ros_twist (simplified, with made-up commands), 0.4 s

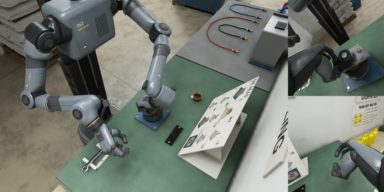R 569 -282 184, 51 50 -70, 71 -70 1, 9, tips 17 28 108, 26 64 109, 6 44 75, -13 40 66. L 477 -44 91, 2 1 -100, 100 10 2, 1, tips 17 -33 107, 25 -56 109, 6 -44 66, -13 -41 58. Base. Camera 871 -518 918, -43 49 -76, 78 63 -3

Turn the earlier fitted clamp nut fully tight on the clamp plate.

right_twist: {linear: {x: 0.000, y: 0.000, z: -0.001}, angular: {x: 0.00, y: 0.00, z: 0.00}}
right_gripper: {position: 0.009}
right_thumb: {thumb_x: 0.000, thumb_y: 0.000, thumb_z: 0.000}
right_index: {index_x: 0.000, index_y: 0.000, index_z: 0.000}
right_middle: {middle_x: 0.000, middle_y: 0.000, middle_z: 0.000}
right_ring: {ring_x: 0.000, ring_y: 0.000, ring_z: 0.000}
left_twist: {linear: {x: -0.001, y: 0.002, z: 0.004}, angular: {x: 0.01, y: 0.01, z: -0.93}}
left_gripper: {position: 0.000}
left_thumb: {thumb_x: 0.000, thumb_y: 0.000, thumb_z: 0.000}
left_index: {index_x: 0.000, index_y: 0.000, index_z: 0.000}
left_middle: {middle_x: 0.000, middle_y: -0.003, middle_z: -0.004}
left_ring: {ring_x: 0.000, ring_y: 0.000, ring_z: 0.000}
cmd_vel: {linear: {x: 0.000, y: 0.000}, angular: {z: 0.000}}
